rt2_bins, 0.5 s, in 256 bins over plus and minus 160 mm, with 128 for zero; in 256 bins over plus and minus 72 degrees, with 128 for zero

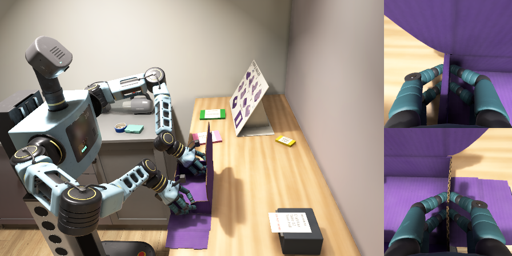R 496 -121 881, 63 2 -78, 3 -100 0, 0, tips 19 -5 130, 19 8 131, -19 6 130, -19 -7 130. L 546 99 882, 73 6 -69, 4 -100 -4, 4, tips 19 9 127, 19 -11 129, -19 -11 129, -19 9 126. Base. Camera 643 -847 1643, -13 85 -51, 99 9 -9

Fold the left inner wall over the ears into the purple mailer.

0 128 125 129 128 129 126 255 128 126 129 128 130 129 128 130 129 128 126 129 127 128 125 128 127 127 255 128 129 129 128 127 129 128 128 129 128 130 129 128 128 128
